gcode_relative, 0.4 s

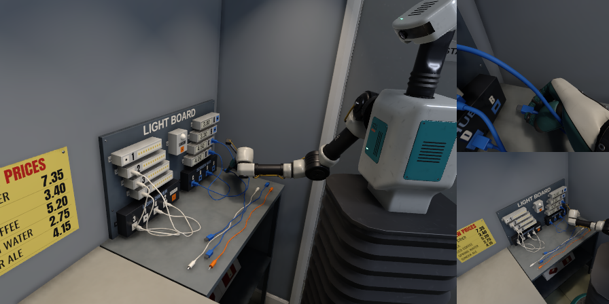R 457 -603 47, 53 -28 -80, -46 -89 0, 2, tips 16 35 124, 16 59 126, 7 46 63, -10 43 56, -22 42 51. Base. Camera 464 765 701, 0 -93 -38, -100 -3 6

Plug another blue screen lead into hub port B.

G91 G1 X28.8 Y-8.5 Z-2.7 A-0.2 B-0.1 C0.6 S0.5
M100 (thumb) -2.1 -6.5 4.9
M100 (index) -1.4 5.0 4.2
M100 (middle) 0.0 0.0 -1.1
